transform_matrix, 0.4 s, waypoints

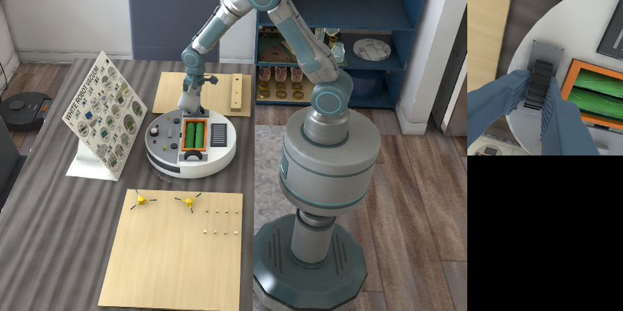R 487 -155 846, 1 2 -100, -2 100 2, 19. Base. Camera 337 1475 2103, 0 -74 -67, -100 -2 2
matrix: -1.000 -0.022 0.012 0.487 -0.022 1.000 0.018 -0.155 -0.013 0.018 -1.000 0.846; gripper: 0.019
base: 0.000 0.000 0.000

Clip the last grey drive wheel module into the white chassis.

matrix: -1.000 -0.025 0.016 0.487 -0.024 0.999 0.025 -0.154 -0.017 0.025 -1.000 0.826; gripper: 0.000
